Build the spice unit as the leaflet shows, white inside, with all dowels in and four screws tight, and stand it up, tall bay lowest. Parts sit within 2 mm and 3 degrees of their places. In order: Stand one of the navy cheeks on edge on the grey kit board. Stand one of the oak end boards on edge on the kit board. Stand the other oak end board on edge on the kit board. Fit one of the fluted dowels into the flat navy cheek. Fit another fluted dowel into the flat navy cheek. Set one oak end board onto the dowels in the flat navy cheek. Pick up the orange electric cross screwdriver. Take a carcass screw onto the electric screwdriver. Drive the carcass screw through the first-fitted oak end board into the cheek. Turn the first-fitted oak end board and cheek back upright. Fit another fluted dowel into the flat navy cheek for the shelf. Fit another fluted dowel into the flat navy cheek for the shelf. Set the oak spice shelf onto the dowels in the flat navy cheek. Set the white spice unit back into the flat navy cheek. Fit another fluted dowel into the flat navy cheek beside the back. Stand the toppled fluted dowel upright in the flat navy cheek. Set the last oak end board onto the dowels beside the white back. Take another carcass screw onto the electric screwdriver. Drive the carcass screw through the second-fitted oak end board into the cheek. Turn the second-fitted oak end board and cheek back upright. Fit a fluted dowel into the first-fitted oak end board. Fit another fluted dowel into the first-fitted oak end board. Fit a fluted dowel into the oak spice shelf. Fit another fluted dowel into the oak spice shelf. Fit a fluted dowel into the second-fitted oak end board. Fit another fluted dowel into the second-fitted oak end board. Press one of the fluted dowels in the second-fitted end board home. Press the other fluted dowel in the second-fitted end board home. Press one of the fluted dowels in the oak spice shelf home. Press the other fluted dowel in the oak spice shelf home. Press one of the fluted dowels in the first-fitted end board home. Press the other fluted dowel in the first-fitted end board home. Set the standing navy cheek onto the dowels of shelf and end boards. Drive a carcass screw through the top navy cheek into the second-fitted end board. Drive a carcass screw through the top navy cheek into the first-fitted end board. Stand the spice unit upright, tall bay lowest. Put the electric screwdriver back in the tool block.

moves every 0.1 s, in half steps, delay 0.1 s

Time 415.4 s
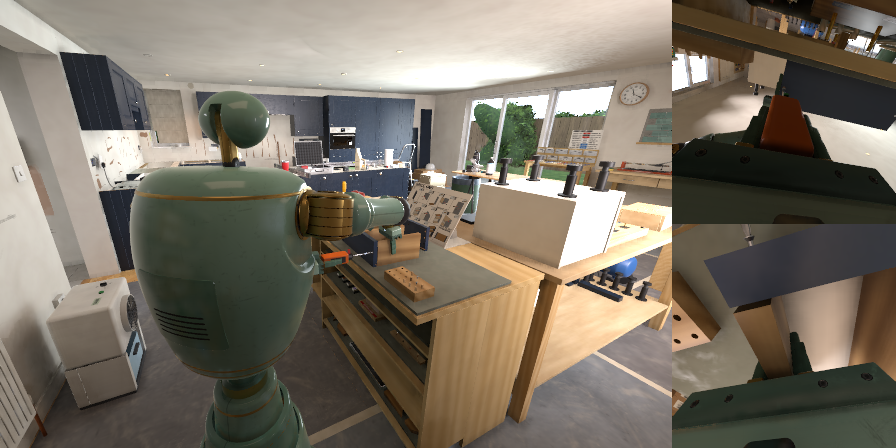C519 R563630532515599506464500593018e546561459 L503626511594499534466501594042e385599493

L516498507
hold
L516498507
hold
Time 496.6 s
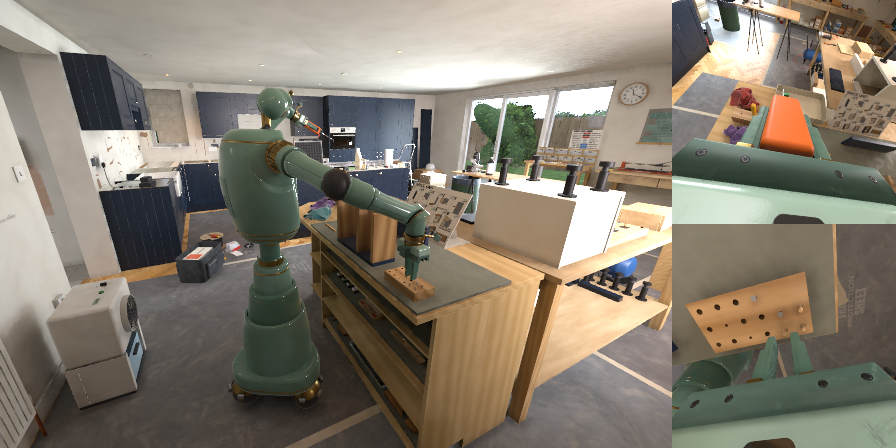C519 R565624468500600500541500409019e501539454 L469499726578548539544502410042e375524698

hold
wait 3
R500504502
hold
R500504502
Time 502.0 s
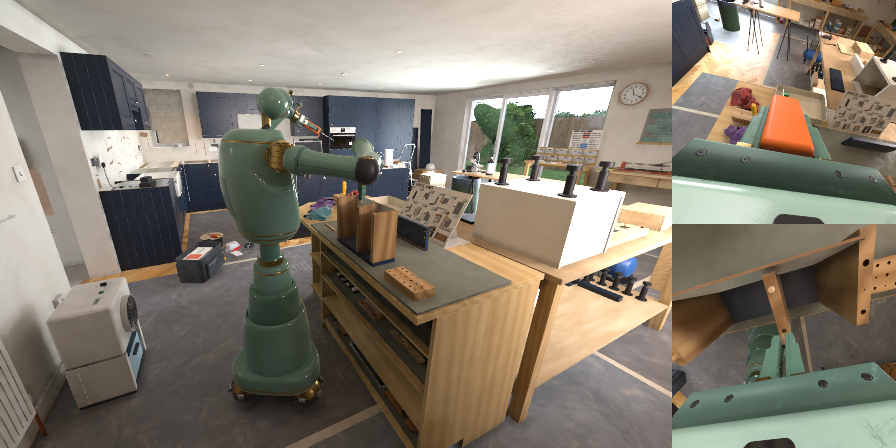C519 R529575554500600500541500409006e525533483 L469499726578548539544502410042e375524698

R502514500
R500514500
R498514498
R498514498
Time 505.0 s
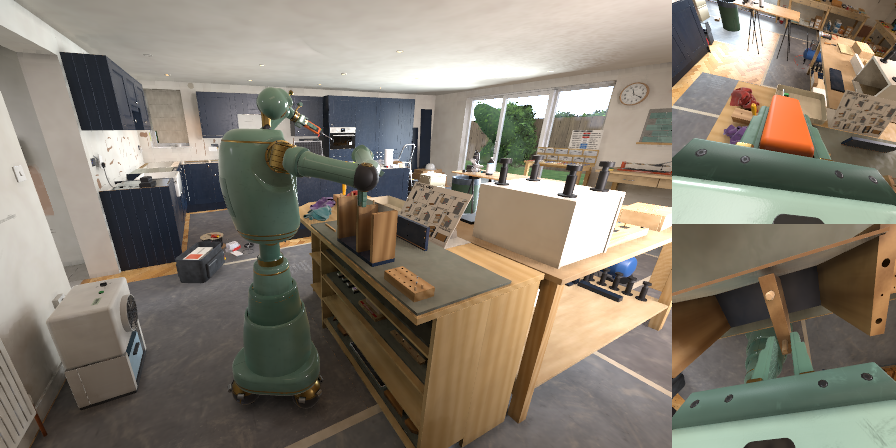C519 R530583554501600500541500409019e524538483 L469499726578548539544502410042e375524698

R498476498
R502462494
R507452484
R521462453
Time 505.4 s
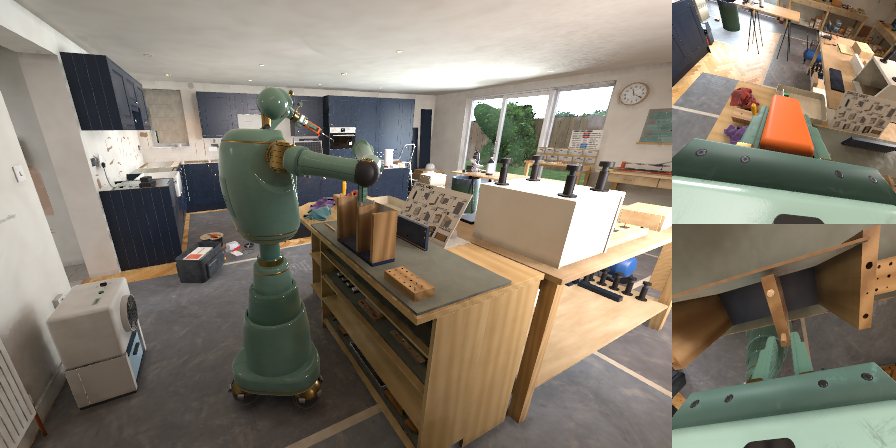C519 R530576553501600500541500409019e525535483 L469499726578548539544502410042e375524698

R540482419500498502500
R553496398
R562504390
R566508388
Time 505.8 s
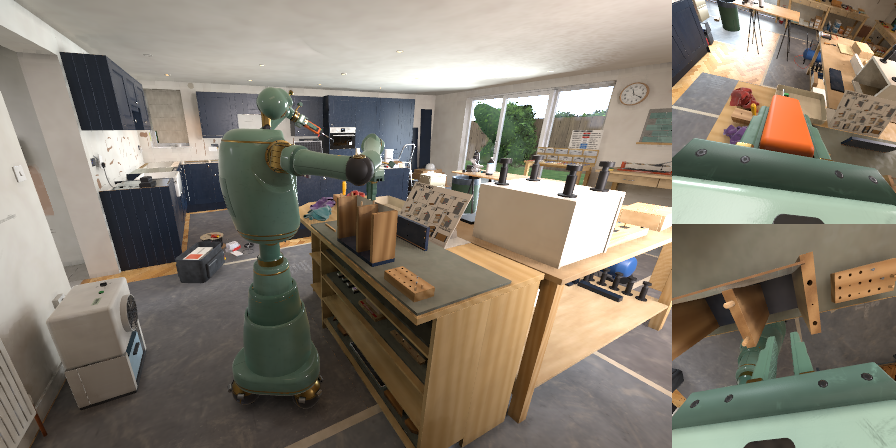C519 R540571535500600501542500409019e518531470 L469499726578548539544502410042e375524698

R564510390
R562518392
R559530398
R555554404
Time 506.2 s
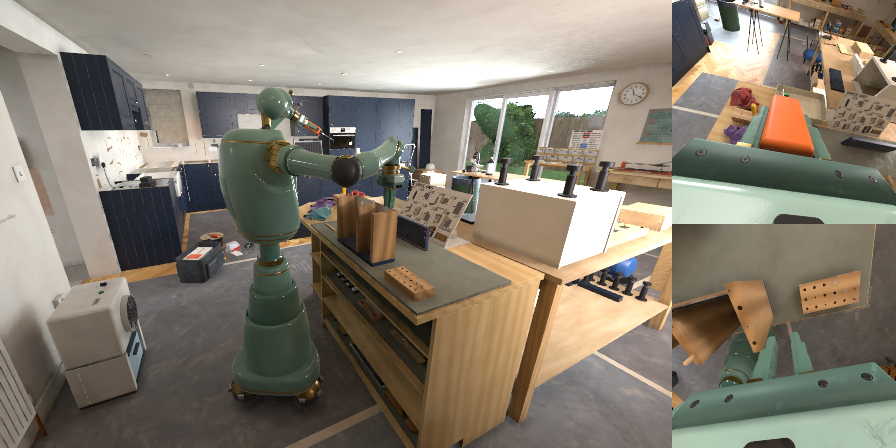C519 R553574512500600500542500409019e508530458 L469499726578548539544502410042e375524698

R548578411
R544590417
R542592417
R538590420
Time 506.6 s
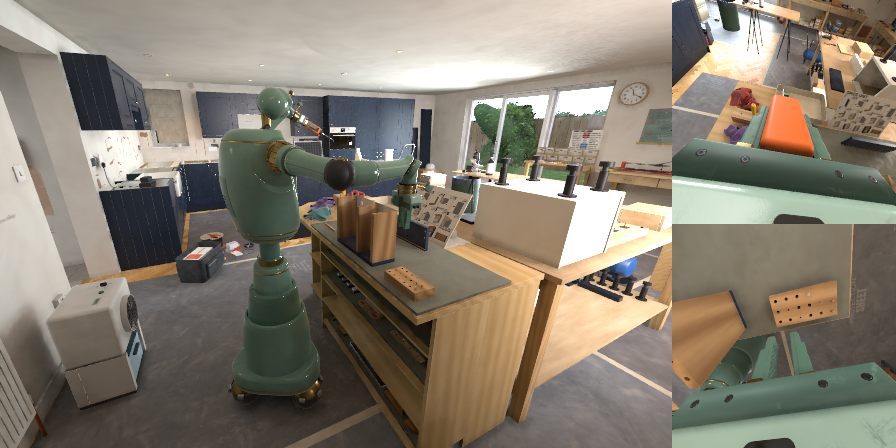C519 R564589492500600500542500409019e503531454 L469499726578548539544502410042e375524698

R535590424
R533588426
R531590426
R527588434500500498500
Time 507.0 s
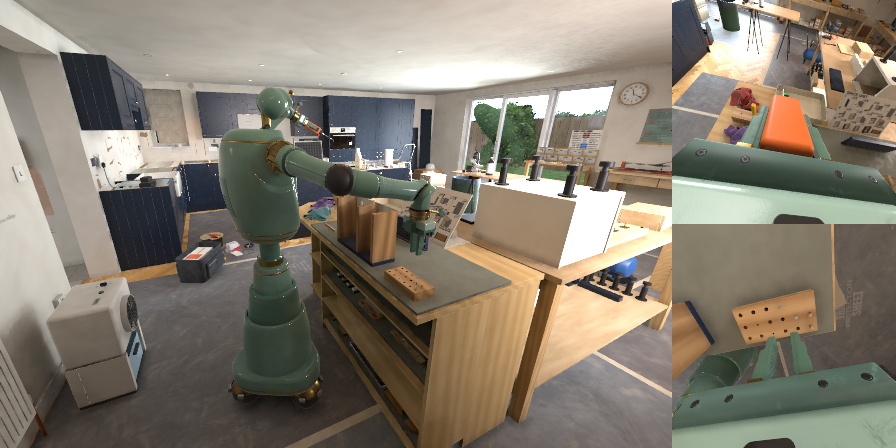C519 R570605477500600500542500409019e503536455 L469499726578548539544502410042e375524698

R524580446
R514564467
R507548488
R502526500
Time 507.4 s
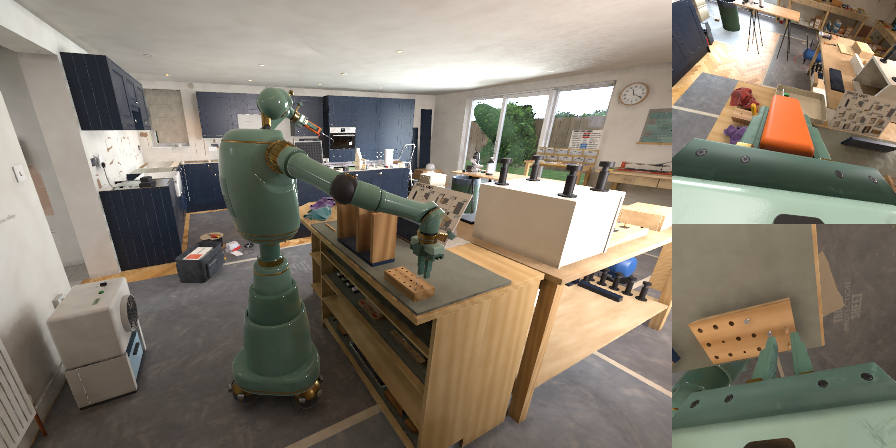C519 R575622464500600500542500409019e507543460 L469499726578548539544502410042e375524698

hold
hold
hold
R498514498500502500500
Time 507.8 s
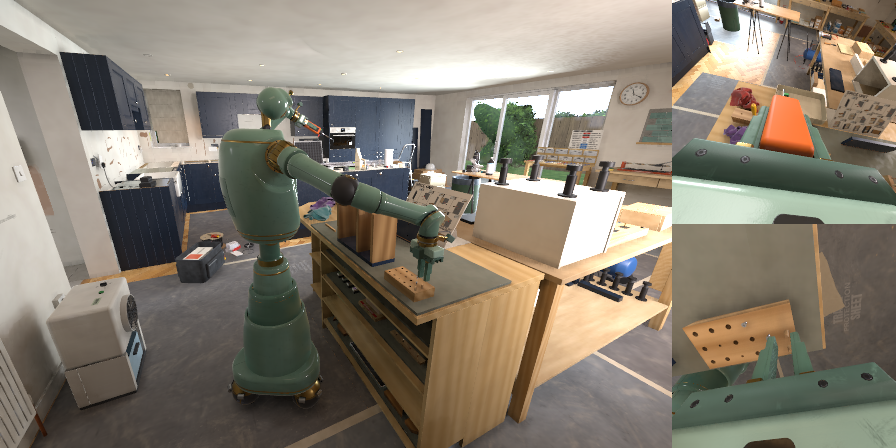C519 R575624465501600500542500409019e507545461 L469499726578548539544502410042e375524698

R498524496
R498534496
R496540496
R498534496500502500500
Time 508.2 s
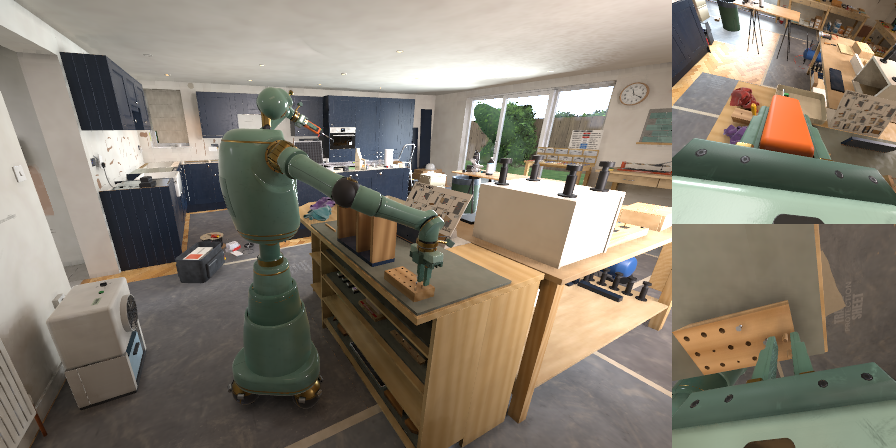C519 R575629464500600500541500409019e508547463 L469499726578548539544502410042e375524698

R500524498
hold
R498506500500500500481
hold
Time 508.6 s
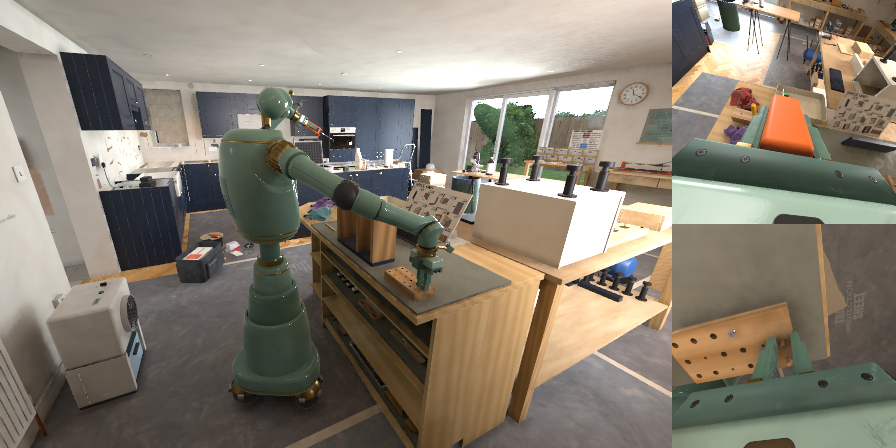C519 R575633464500600500540500409014e509549465 L469499726578548539544502410042e375524698

hold
hold
hold
R498496500
R498486500
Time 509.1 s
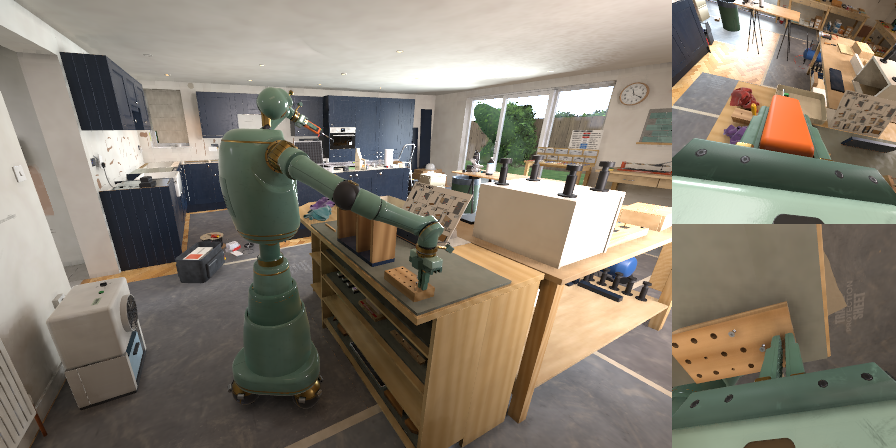C519 R575633464500600500541500409006e509549464 L469499726578548539544502410042e375524698

R498466502
R495446510
R490428527500500500500
R485420545
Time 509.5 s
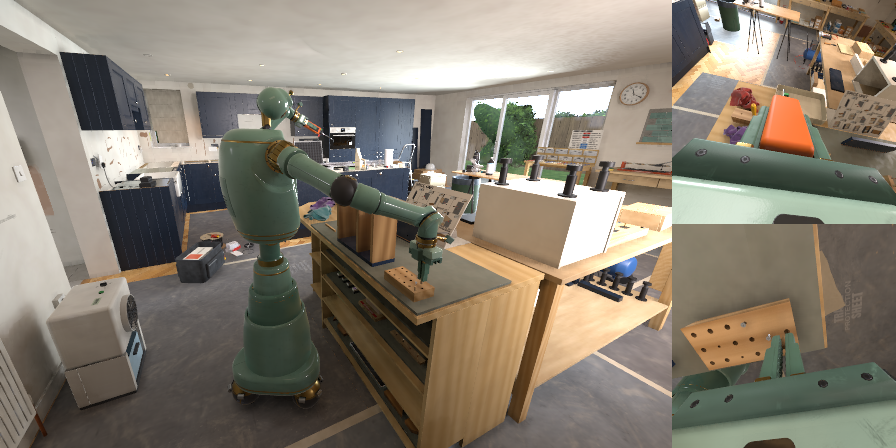C519 R574623466501600500540499409006e507545461 L469499726578548539544502410042e375524698

R480414561
R475412572
R474410578
R476412579
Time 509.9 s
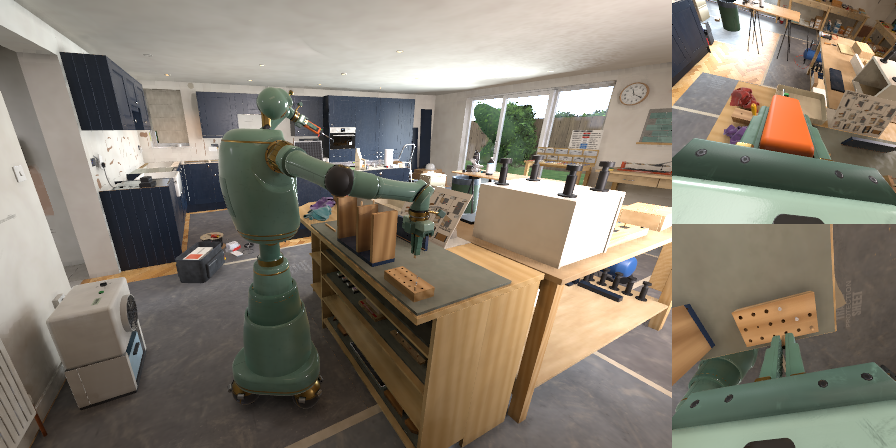C519 R570603480501600499540499408006e503536455 L469499726578548539544502410042e375524698

R476416581
R476418585
R478422589
R480426591
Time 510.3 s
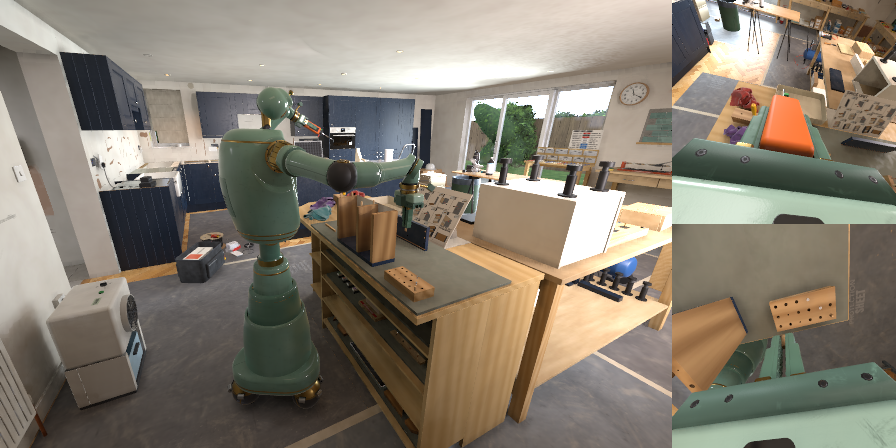C519 R565585498501600500540499408006e505533456 L469499726578548539544502410042e375524698

R480442591
R480460591500498500500
R480480591
R480496587
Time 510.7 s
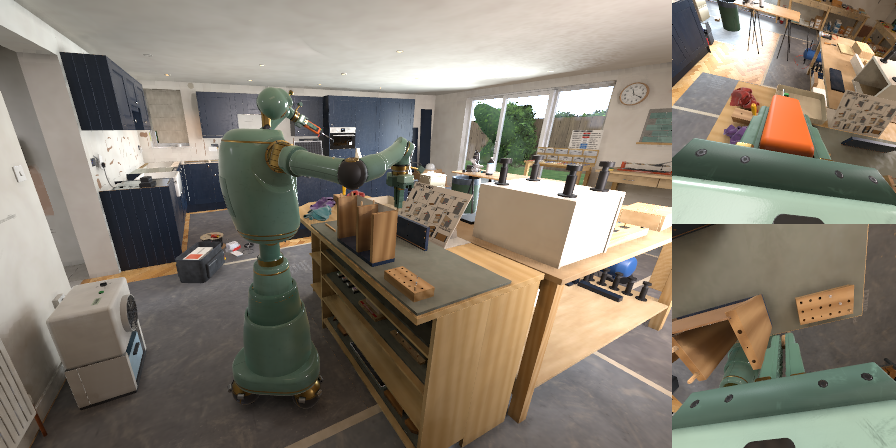C519 R561573518501600500541499409006e512532463 L469499726578548539544502410042e375524698

R483506573
R486512559500500500500
R492514533
R495516514
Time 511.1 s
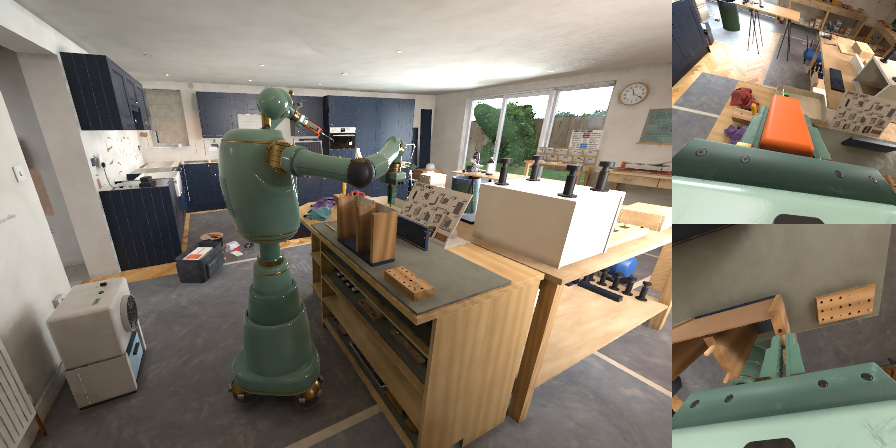C519 R557574532501600499541499409006e519533472 L469499726578548539544502410042e375524698

hold
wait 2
R500504500
hold
R500506498
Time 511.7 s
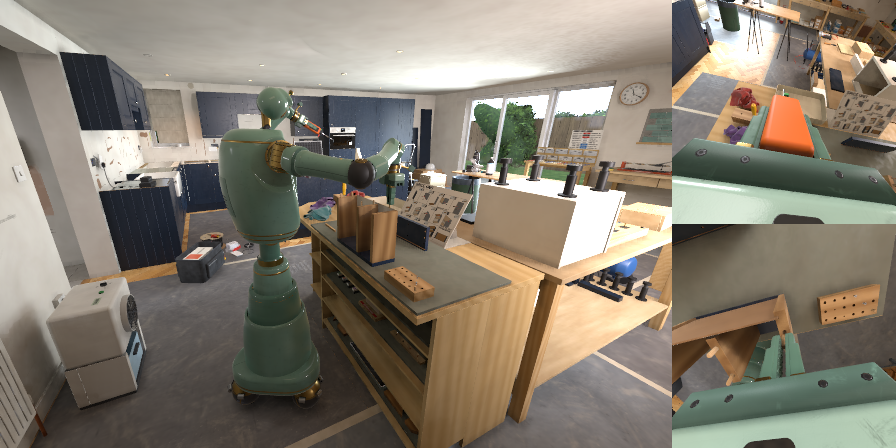C519 R557575533501600500541499409006e520534473 L469499726578548539544502410042e375524698

R500510498
R500512498
R500514498
R500514498
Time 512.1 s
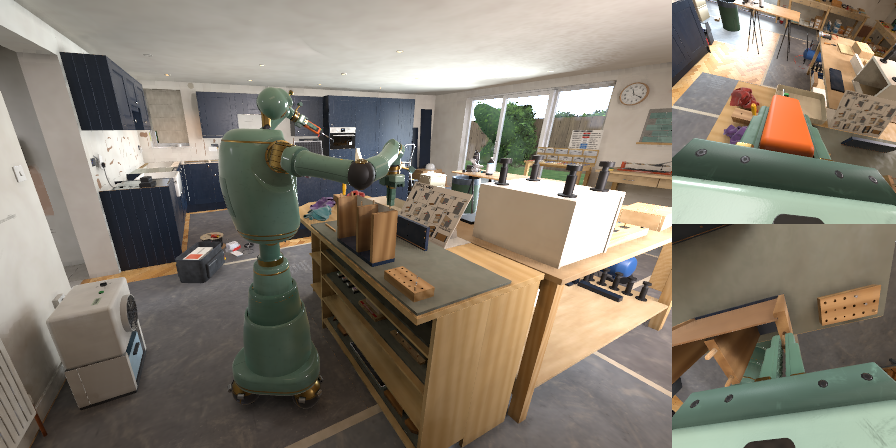C519 R557576533501600500541499409006e520535473 L469499726578548539544502410042e375524698

R498514498
R498514498
R500514498
R500514500
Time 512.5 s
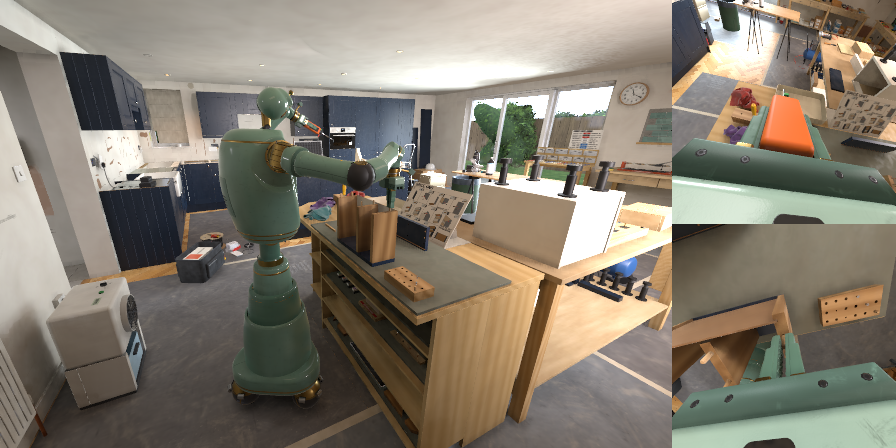C519 R557579533501600500541499409006e519536473 L469499726578548539544502410042e375524698

R500514500
R500514498
R502514498
R500512500
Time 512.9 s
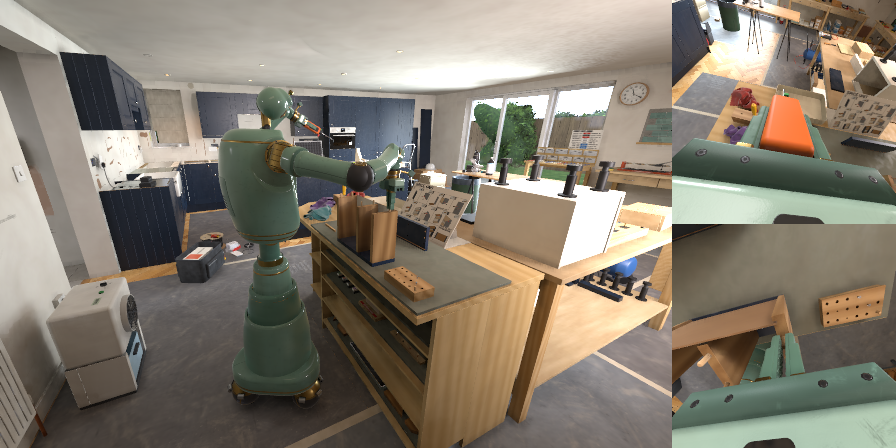C519 R557580533501600500541500409006e519536473 L469499726578548539544502410042e375524698

R498500498 L498500498
hold
hold
hold
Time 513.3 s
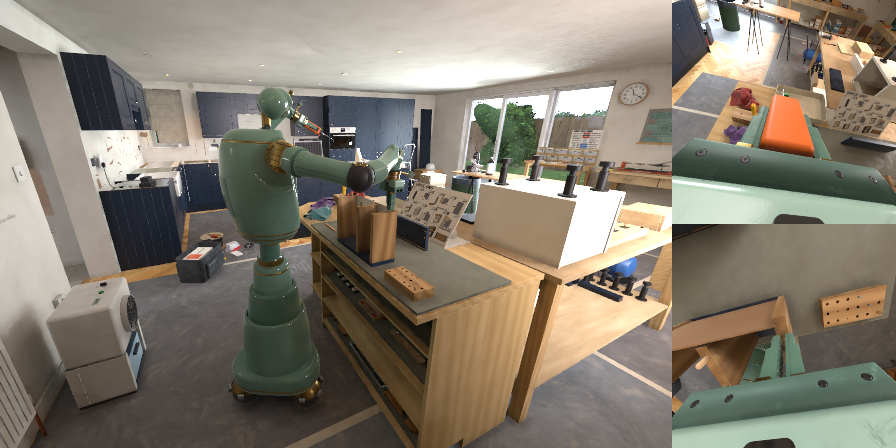C519 R557581533501600500541500409006e519537473 L469499726578548539544502410042e375524698

hold
hold
hold
hold
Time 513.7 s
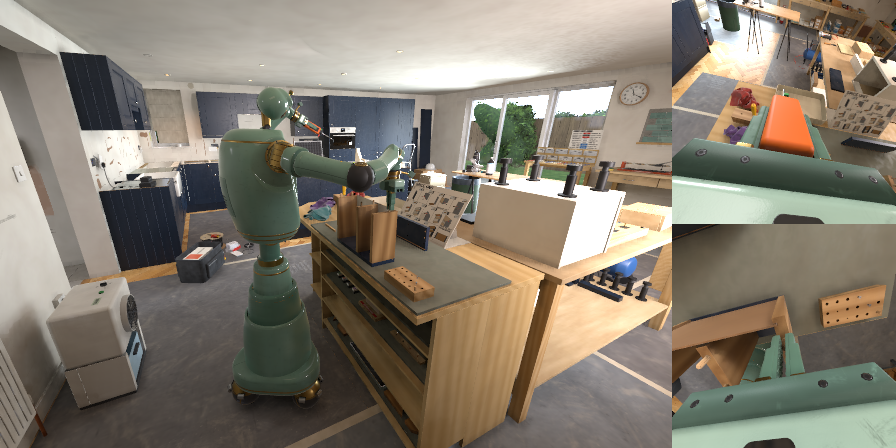C519 R557581533501600500541499409006e519537473 L469499726578548539544502410042e375524698

R500502500
R500506500
R498510500
R496512500
R494514498
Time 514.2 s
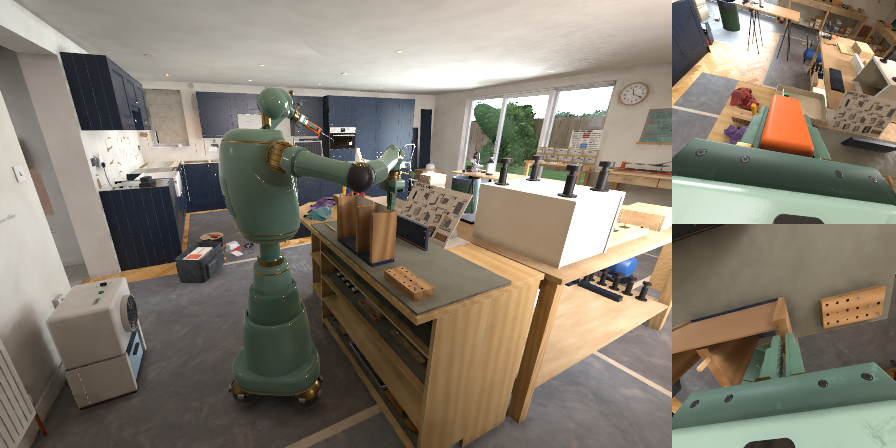C519 R558581533501600500541499409006e519537473 L469499726578548539544502410042e375524698

R494516500
hold
R494512500500500502515
R500510500500500500513
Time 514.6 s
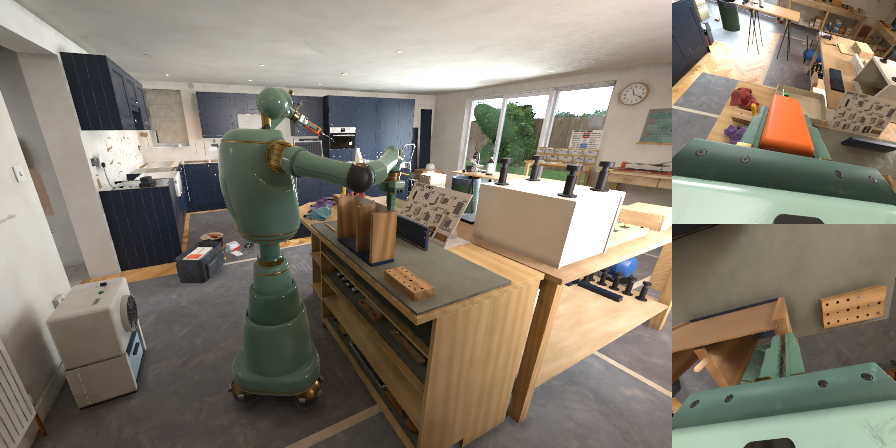C519 R557582533501600500541499409006e519537473 L469499726578548539544502410042e375524698

R500508500
hold
R498502498
R498490498
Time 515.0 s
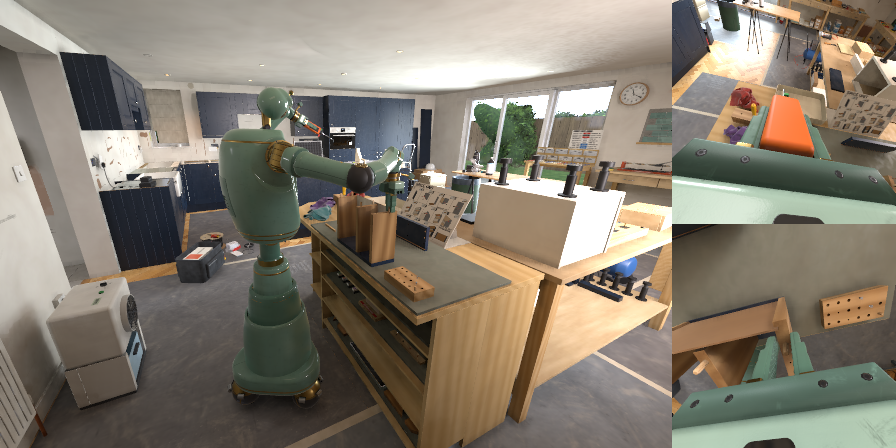C519 R557583533501600500541499409019e519537473 L469499726578548539544502410042e375524698

R500474498
R500458494
R499452480
R502468444
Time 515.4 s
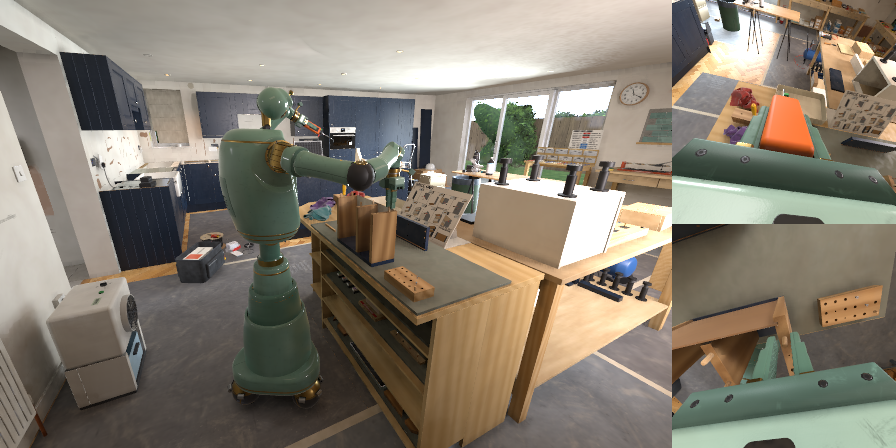C519 R558577532501600500541499409019e519535473 L469499726578548539544502410042e375524698

R506490410500500502500
R512514389
R516534385
R519560395
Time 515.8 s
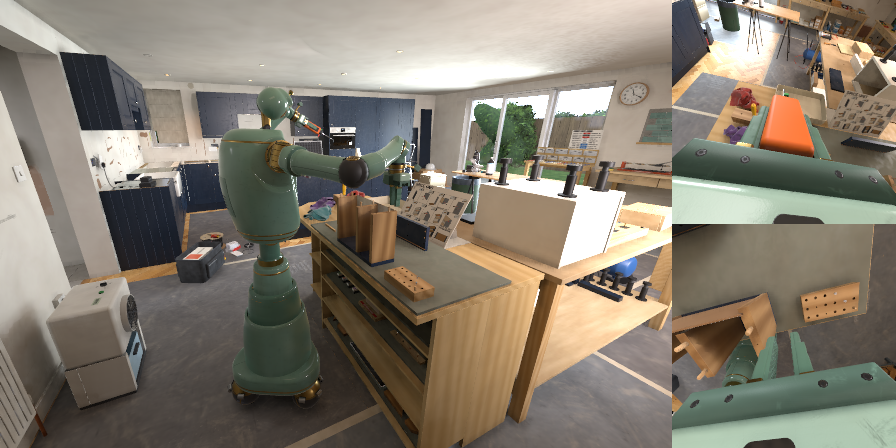C519 R559573515501600500541500409019e512531462 L469499726578548539544502410042e375524698

R525578404500500500500
R524588410
R522588411
R518588413
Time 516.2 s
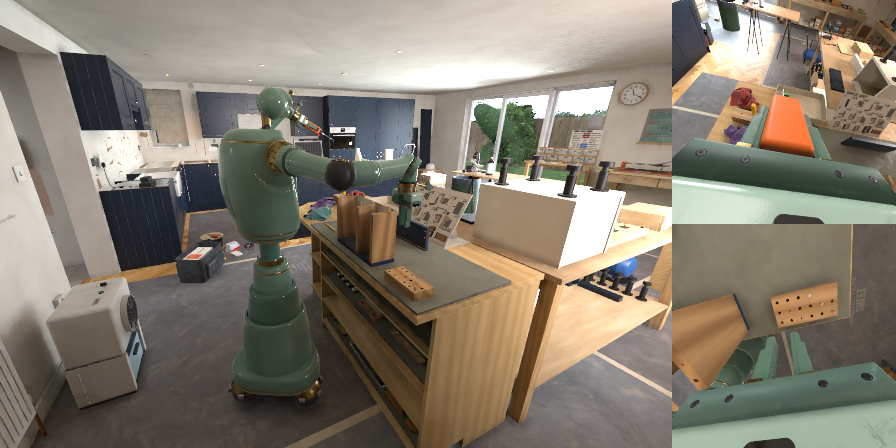C519 R564588493500600500541500409019e503532455 L469499726578548539544502410042e375524698

R512588415
R508588414
R508584418
R507582428
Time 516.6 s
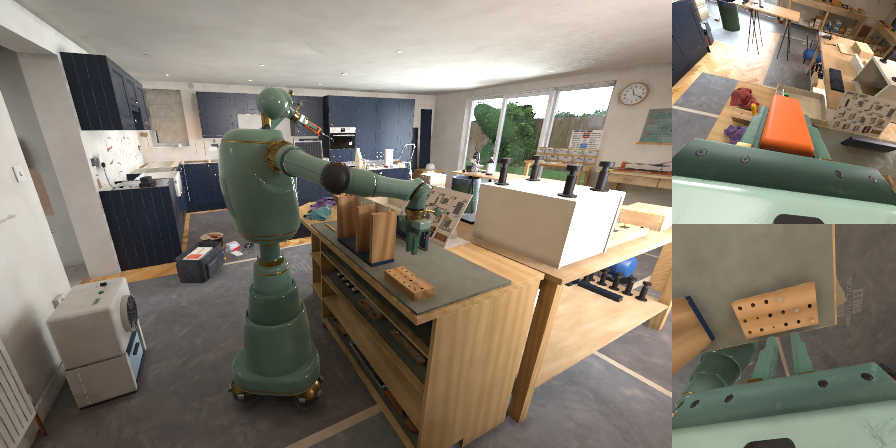C519 R567606474500600499541500409019e500534453 L469499726578548539544502410042e375524698

R506578442
R505564464
R501544486
R500524500
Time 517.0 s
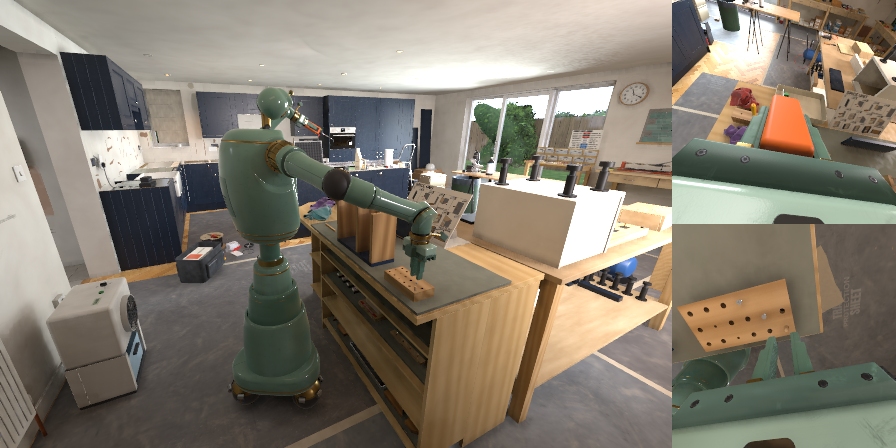C519 R568620462500600499541499409019e502539455 L469499726578548539544502410042e375524698

R500510502
hold
R500504500502500500500
hold
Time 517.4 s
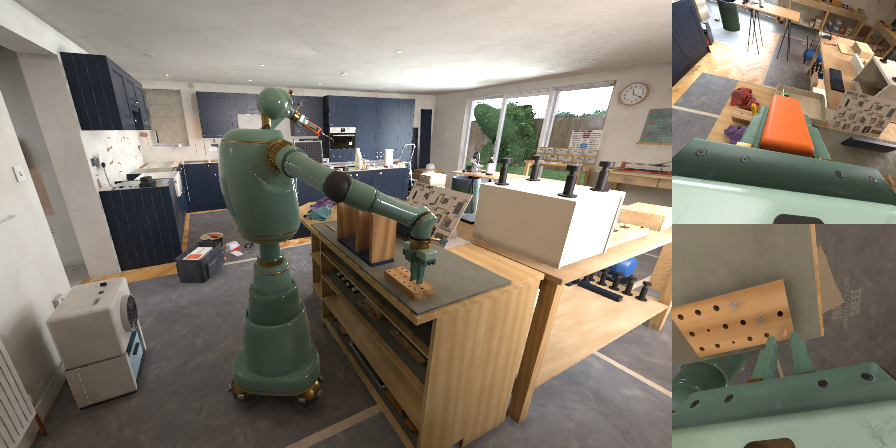C519 R568624461501600499541499409019e502541455 L469499726578548539544502410042e375524698

hold
R498512500
R498524500
R500534498
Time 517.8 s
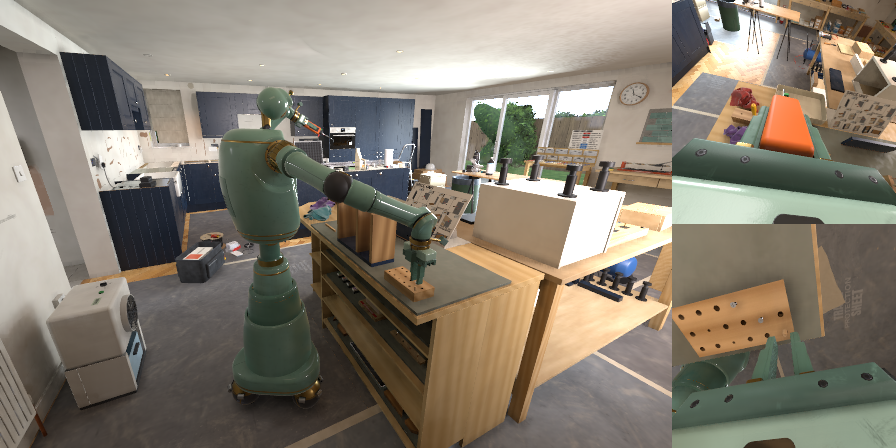C519 R568625461500600500541500409019e502541455 L469499726578548539544502410042e375524698

R500538498498500500500
R500532498
R498522498
hold
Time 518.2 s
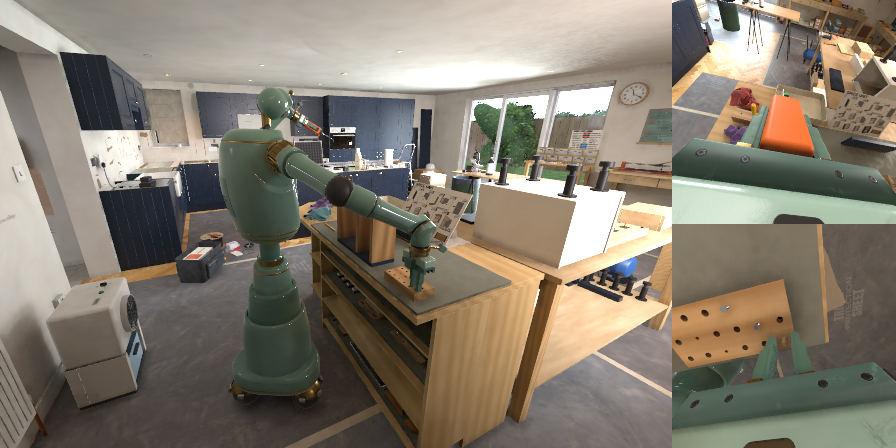C519 R568632461500600499541499409019e504545458 L469499726578548539544502410042e375524698

R500506500500500500481
R500504500
hold
hold
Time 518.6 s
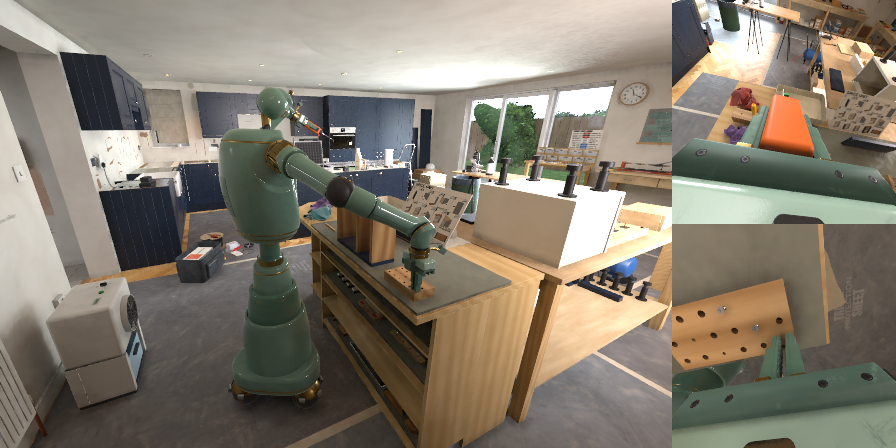C519 R568633461500600499541499409006e504545458 L469499726578548539544502410042e375524698

hold
R500496498
R500486500
R500466504
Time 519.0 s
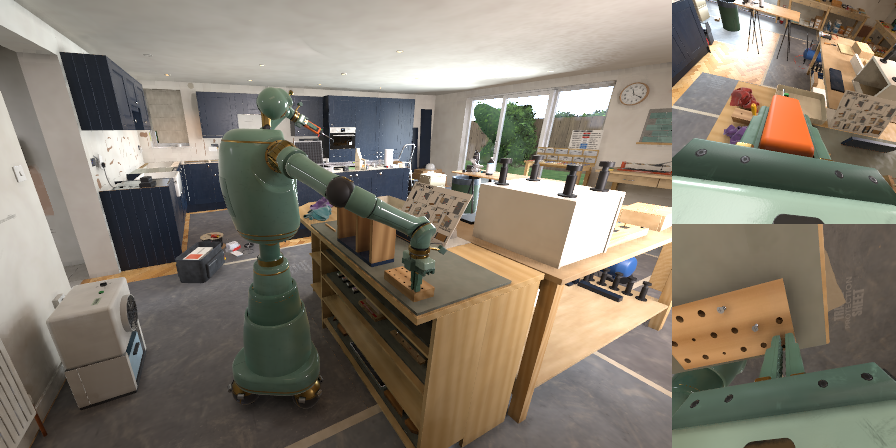C519 R568632461500600499541499409006e504545458 L469499726578548539544502410042e375524698

R497448512
R496430530
R495420548
R493414566
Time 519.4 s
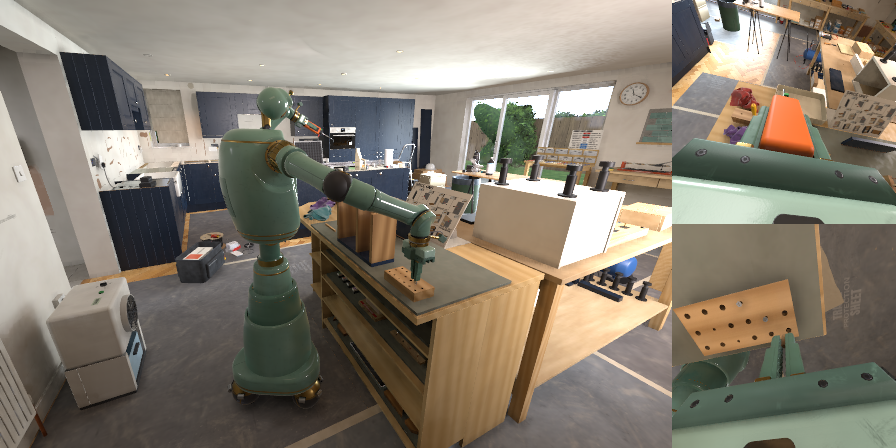C519 R568621464501600499541499409006e501539454 L469499726578548539544502410042e375524698

R490414578
R488416581
R486416581
R480414583
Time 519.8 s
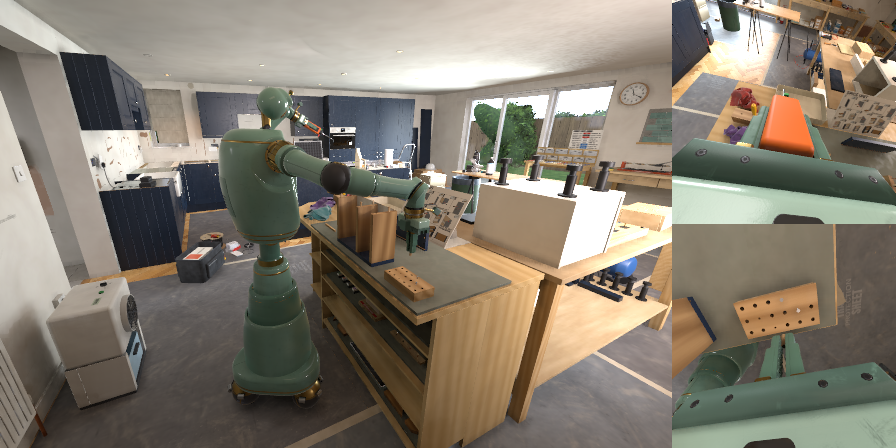C519 R566601480501600499541499409006e501533453 L469499726578548539544502410042e375524698

R470418582
R462422582
R458426581
R454440579
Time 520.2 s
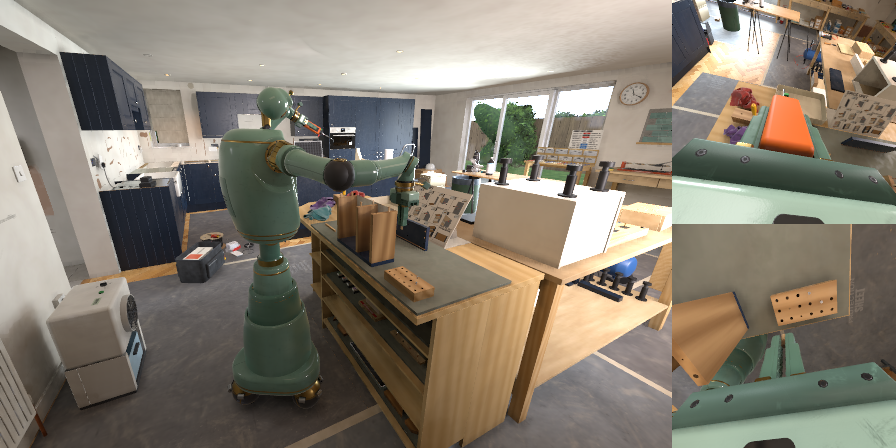C519 R560583498501600499541499409006e503531454 L469499726578548539544502410042e375524698

R450458579500500500500
R446480576
R447496570
R454508561
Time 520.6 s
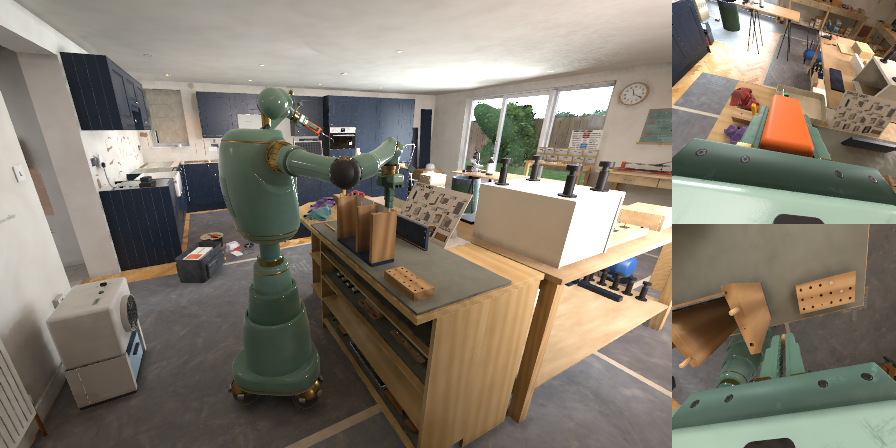C519 R550573515502600499541498409006e507531458 L469499726578548539544502410042e375524698

R465514548
R478516529
R489514513
R496510504
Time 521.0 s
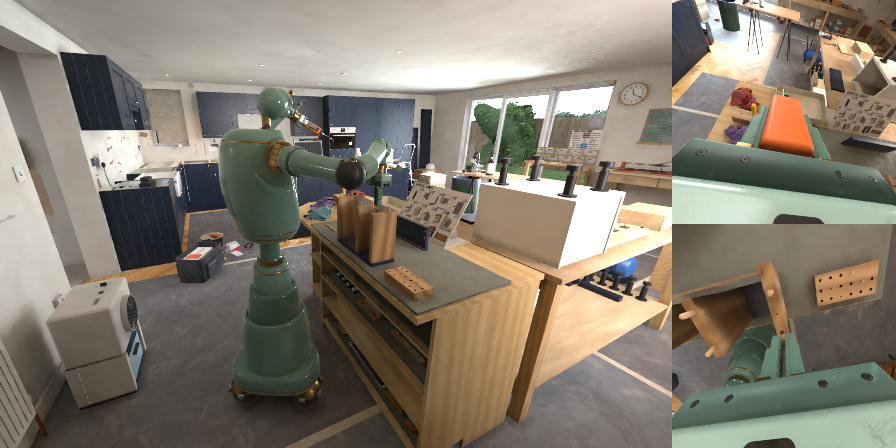C519 R542574525501600499541499409006e511533462 L469499726578548539544502410042e375524698

hold
hold
hold
R498506498
R498510498
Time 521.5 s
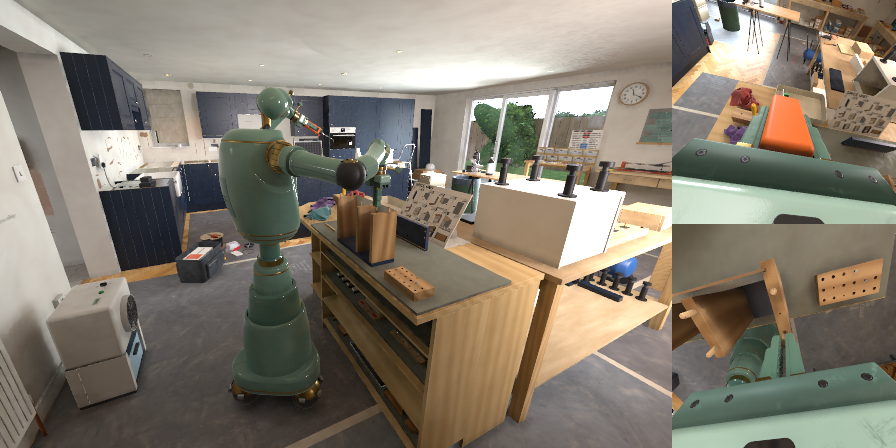C519 R542575526501600499541499409006e511533462 L469499726578548539544502410042e375524698

R498512498
R498514496
R498514496
R498512498
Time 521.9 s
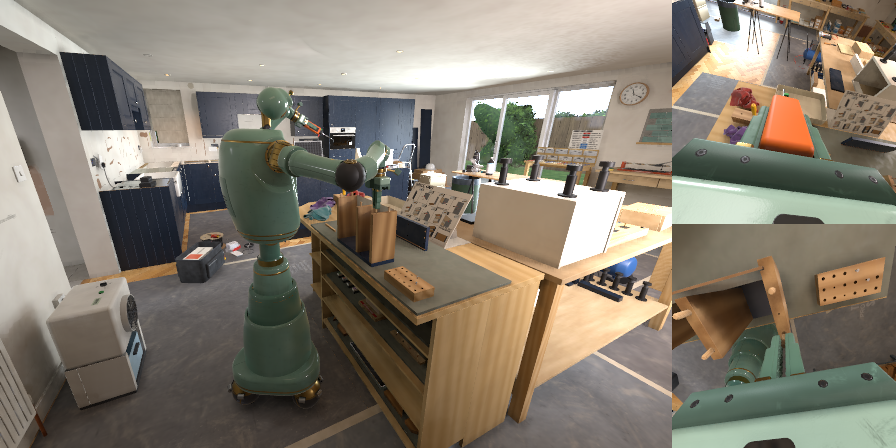C519 R542577526501600499541499409006e511533462 L469499726578548539544502410042e375524698

R498512500
R500512500
R500514498
R498514498
